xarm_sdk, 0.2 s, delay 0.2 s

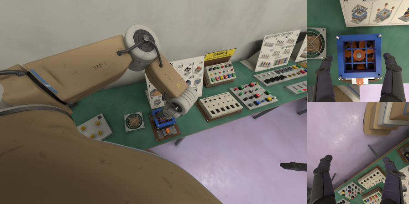R 271 -365 312, 0 0 -100, 0 100 0, 126, tips 0 -74 146, 0 74 147. L 363 116 91, 24 24 -94, 71 -70 0, 126, tips 0 74 146, 0 -74 147. Base. Head 28 55. Camera 80 31 650, 50 27 -82, 47 -88 0
right.set_servo_cartesian([270.9, -365.1, 311.8, 179.8, 0.1, -180.0])
right.set_gripper_position(850)
right.move_thumb(0.0, -74.4, 146.1)
right.move_index(0.0, 73.7, 146.7)
left.set_servo_cartesian([362.6, 116.2, 90.6, -180.0, -20.1, 45.2])
left.set_gripper_position(850)
left.move_thumb(0.0, 74.4, 146.3)
left.move_index(0.0, -74.5, 147.0)
base.move(0.0, 0.0, 0.0)
head.move(28.1, 55.0)

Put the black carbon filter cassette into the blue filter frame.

right.set_servo_cartesian([270.9, -365.1, 311.9, 179.8, 0.1, -180.0])
right.move_index(0.0, 73.6, 146.8)
left.set_servo_cartesian([356.7, 177.0, 113.4, -179.5, -18.9, 51.9])
left.set_gripper_position(727)
left.move_thumb(0.0, 62.3, 146.3)
left.move_index(0.0, -62.5, 147.0)
